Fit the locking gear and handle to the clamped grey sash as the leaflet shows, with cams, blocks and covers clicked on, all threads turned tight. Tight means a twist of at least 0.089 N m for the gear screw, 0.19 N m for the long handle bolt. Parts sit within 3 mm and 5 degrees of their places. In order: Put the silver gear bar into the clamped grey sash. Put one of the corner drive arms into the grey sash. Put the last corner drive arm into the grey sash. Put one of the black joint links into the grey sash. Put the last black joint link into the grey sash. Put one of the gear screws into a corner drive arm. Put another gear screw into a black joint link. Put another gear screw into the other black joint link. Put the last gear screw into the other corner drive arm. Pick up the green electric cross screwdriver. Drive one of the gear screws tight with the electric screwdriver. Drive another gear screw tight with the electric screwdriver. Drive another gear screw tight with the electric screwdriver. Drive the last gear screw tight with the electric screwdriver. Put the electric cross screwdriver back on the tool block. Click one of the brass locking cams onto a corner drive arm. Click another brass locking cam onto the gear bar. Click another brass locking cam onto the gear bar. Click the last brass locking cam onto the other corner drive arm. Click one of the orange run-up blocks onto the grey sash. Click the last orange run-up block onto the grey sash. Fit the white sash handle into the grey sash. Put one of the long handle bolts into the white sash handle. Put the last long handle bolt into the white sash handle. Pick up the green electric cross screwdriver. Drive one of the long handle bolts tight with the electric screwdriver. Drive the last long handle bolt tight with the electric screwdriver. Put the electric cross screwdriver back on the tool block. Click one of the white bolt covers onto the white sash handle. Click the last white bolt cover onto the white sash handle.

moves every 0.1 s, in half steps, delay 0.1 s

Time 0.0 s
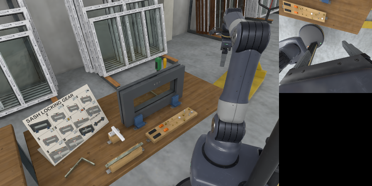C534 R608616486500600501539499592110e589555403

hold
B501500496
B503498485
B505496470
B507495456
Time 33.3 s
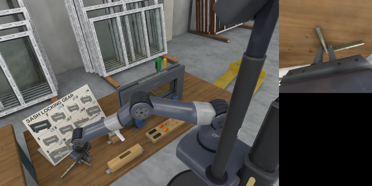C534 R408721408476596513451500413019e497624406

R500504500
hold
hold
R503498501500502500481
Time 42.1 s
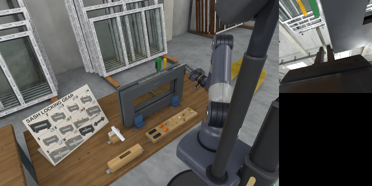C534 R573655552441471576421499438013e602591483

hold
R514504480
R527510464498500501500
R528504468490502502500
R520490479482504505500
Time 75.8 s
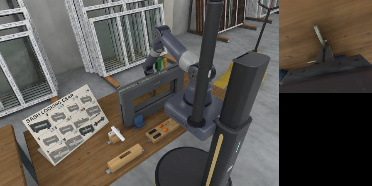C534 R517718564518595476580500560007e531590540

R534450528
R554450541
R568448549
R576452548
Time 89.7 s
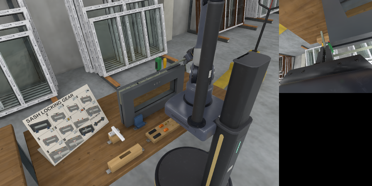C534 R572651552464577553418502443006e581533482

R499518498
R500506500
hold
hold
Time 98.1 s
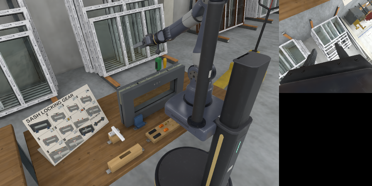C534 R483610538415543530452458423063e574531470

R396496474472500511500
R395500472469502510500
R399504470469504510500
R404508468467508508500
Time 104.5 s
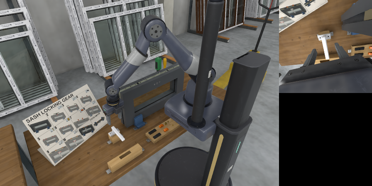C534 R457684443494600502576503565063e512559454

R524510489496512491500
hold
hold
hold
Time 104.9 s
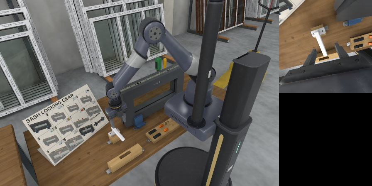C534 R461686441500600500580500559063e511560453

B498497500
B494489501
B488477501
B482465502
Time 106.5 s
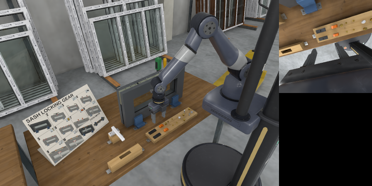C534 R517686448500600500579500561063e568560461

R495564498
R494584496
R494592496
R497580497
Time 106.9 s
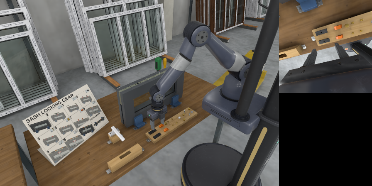C534 R516704447500600500579500561063e558572458

R500556500
R501526502
hold
hold
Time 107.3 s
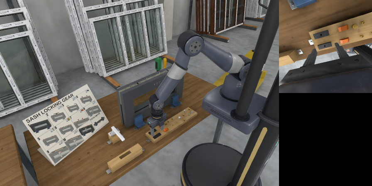C534 R515711447500600500579500561063e555578457

hold
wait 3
R499512496500502500500
R498524494
R499526496
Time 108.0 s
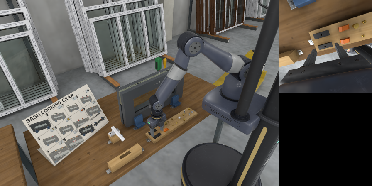C534 R515714446500600500580500560063e554580457

R500520500
R503516501
R501512502
hold
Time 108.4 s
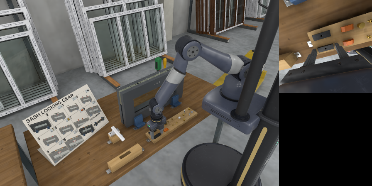C534 R515718446500600500580500560063e552583456

R500504500
R502500499500500500460
R503500501500500500460
R503498501500500500460
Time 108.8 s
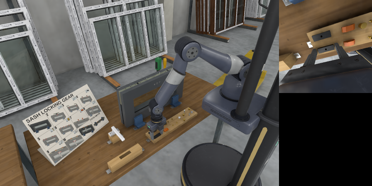C534 R515719446500600500580500560054e552584456

R500498500500500500460
R500498500500500500490
R500498500499500503490
R500498500499500503490
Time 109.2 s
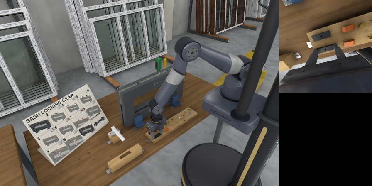C534 R515719446500600500580500560053e552584456

hold
hold
R500498500500500500500
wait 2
R500472500
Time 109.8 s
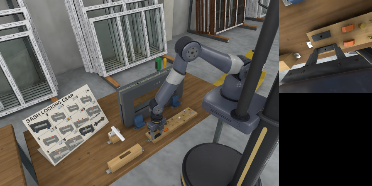C534 R515719446500600500580500560053e552584456

R501442502
R497420510
R495410519
R489406528
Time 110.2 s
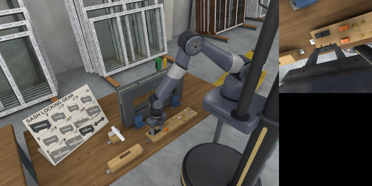C534 R514706447500600500580500560053e558572459

R486404531
R484406532
R484406532
R483408532
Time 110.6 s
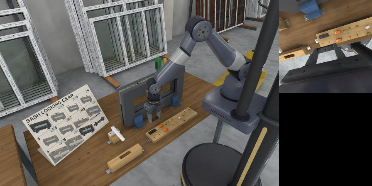C534 R511685454500600500580500560053e567560466

R481406533
R480410538
R477412541
R474418549
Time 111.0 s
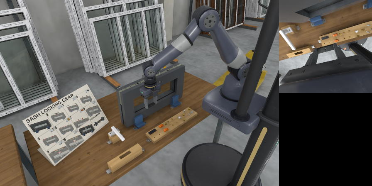C534 R506664462500600500580500560053e574553471

R468424557
R464438568
R460452575
R458472580
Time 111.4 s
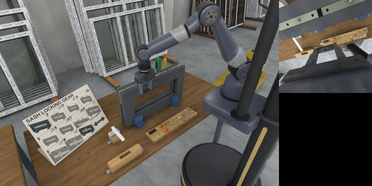C534 R498649476500600500580500560053e574552477

R459486582
R468498566
R479506545
R490506523
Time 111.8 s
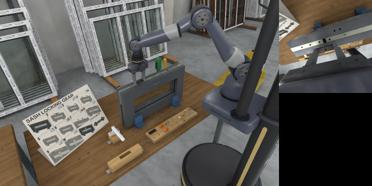C534 R490647491500600500580500560053e569557484

hold
hold
hold
hold
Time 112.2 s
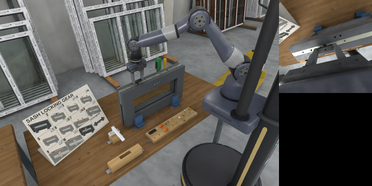C534 R489648493500600500580500560053e568558484

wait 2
R503504501
R501508502
R501508502
R501504502
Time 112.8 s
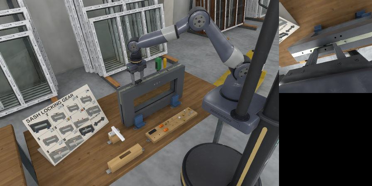C534 R489649493500600500580500560053e568558484

R503508501
R502512499
hold
hold
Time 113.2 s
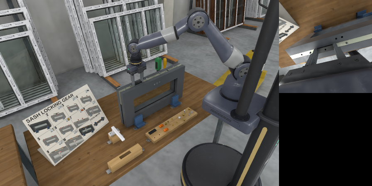C534 R489651493500600500580500560053e567559485

R503500501500500500510
R503500501500500500508
hold
hold
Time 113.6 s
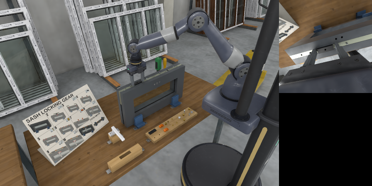C534 R489651493500600500580500560061e567559485

hold
hold
R503480497
R507464491
R519466471
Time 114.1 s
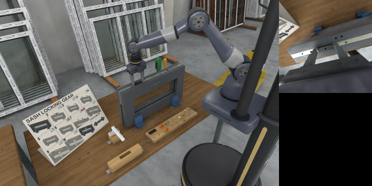C534 R489648493500600500580500560061e568558484

R530482450
R539498429
R546512418500500500503
R546532420
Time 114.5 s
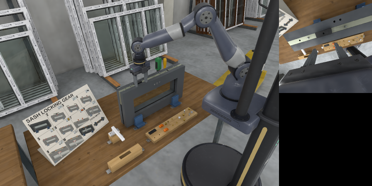C534 R497647478500600501580500560061e574552477

R540550427
R532566438
R526578451
R520588462
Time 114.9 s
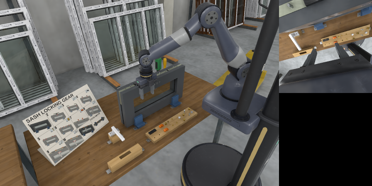C534 R504661464500600501580499560064e573553471

R514594471
R511596479
R510598481
R509598486
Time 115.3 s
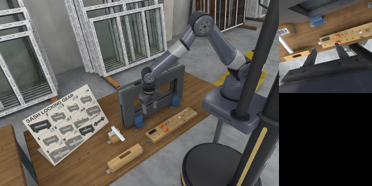C534 R506683458500600500580499560064e564562467

R510600487
R509598490
R509590490
R508572493
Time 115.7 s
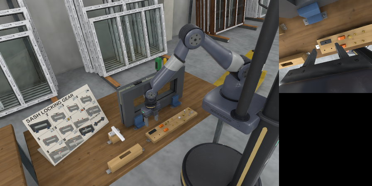C534 R508705456501600500580499560064e555575464

R505554496
R502526499
hold
R503498501
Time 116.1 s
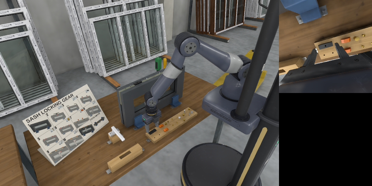C534 R508712455500600500580500560064e552581463

hold
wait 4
R500508500500502500500
R500518500
R501522502
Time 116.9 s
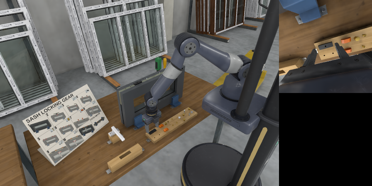C534 R508714455501600500580499560064e551582463

R501520502
R503516501
R502510499
R500504500
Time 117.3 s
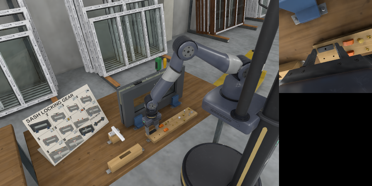C534 R508718455500600500580500560064e550585463

R500502500
R503502501
hold
hold
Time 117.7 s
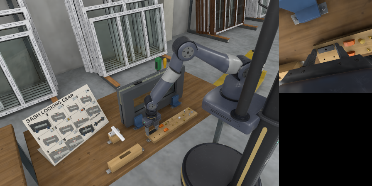C534 R508719455500600500580500560064e550586463

R502498499500500500460
R502498499500500500460
R501498502500500500460
R501498502500500500460
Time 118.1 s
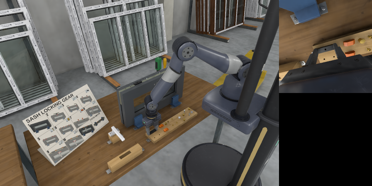C534 R508719455501600500580499560053e550586463

R502498499500500500490
R502498499501500502490
R502498499499500503490
hold
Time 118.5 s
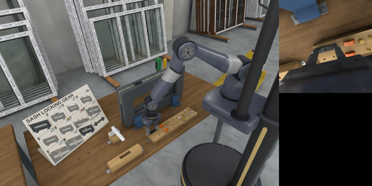C534 R508719455500600500580500560053e550586463

R501498502500500500500
hold
hold
hold
R503476501
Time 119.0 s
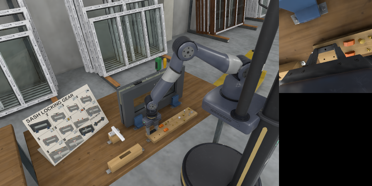C534 R508719455500600500580500560053e550586463

R504452505
R509438522
R516436541
R520428552
